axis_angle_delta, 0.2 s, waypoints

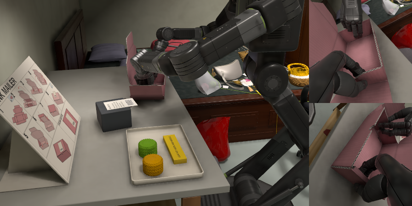R 439 -280 835, 36 -23 -90, 11 97 -20, 4, tips 16 39 122, 25 58 125, 7 58 124, -10 43 56, -22 42 51. L 431 -62 838, -18 -13 -98, -24 97 -9, 0, tips 16 -39 124, 24 -51 126, 7 -54 125, -10 -43 56, -22 -42 50. Base. Camera 354 1215 1333, 5 -92 -40, -100 -4 -3

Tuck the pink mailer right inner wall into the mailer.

right position: 0.0 0.0 -0.2; rotation: 0.93 -0.01 0.37 10.8; gripper: 0.0; thumb: 0.3 2.9 -1.5; index: -0.3 -1.4 -0.6; middle: -0.1 -1.3 -0.6; ring: 0.0 -0.1 0.1; little: 0.0 0.0 0.0
left position: -0.2 0.1 -0.6; rotation: 0.36 0.93 0.06 1.0; thumb: 0.6 -1.3 -0.5; index: -0.1 0.4 -0.1; middle: -0.1 0.8 -0.4; ring: 0.0 0.0 0.0; little: 0.1 0.1 0.1
base: 0.0 0.0 0.0
